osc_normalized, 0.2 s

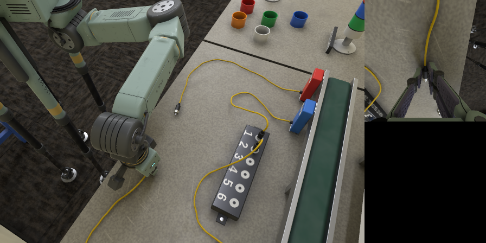R 522 -416 30, 7 17 -98, -86 51 3, 14. Camera 633 -666 634, -5 55 -83, 100 6 -1

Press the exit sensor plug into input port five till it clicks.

[0.024, -0.009, 0.109, -0.139, -0.063, 0.126, 1.00]
